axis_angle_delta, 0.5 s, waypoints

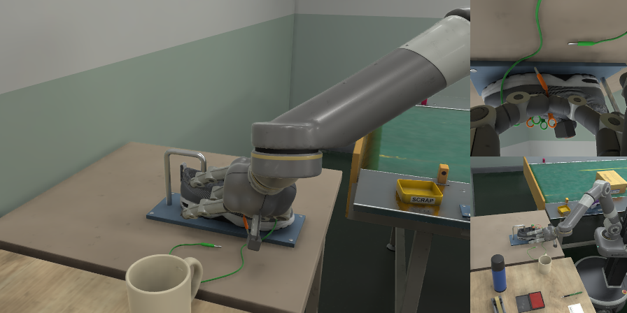R 632 162 67, 51 -50 -70, 83 50 25, 0, tips 0 -11 158, 30 100 175, 0 7 161, -30 100 174. Camera 279 761 452, 49 -79 -37, -85 -53 1

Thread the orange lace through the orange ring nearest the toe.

position: 7.8 5.6 0.3; rotation: 0.83 0.55 -0.09 22.0; thumb: 0.0 0.6 -0.3; index: 0.0 -0.3 0.1; middle: 0.0 -1.1 -0.6; ring: 0.0 -0.4 0.1
